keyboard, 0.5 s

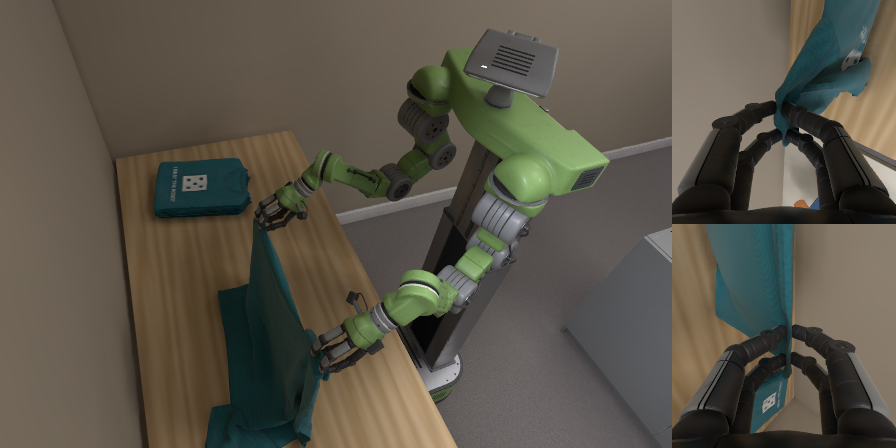R -126 976 870, -67 69 -27, -64 -72 -25, 0, tips 19 -2 147, 18 14 148, -18 12 148, -18 -3 145. L 49 894 419, -70 66 -28, 61 75 25, 0, tips 18 2 146, 18 -14 147, -18 -6 148, -18 8 146. Base. Camera 2100, 6 74 67, 100 -8 0

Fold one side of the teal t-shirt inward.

R> d47 f55 w30 i2 l6 x1 L> d49 f55 w31 i2 l6 x1
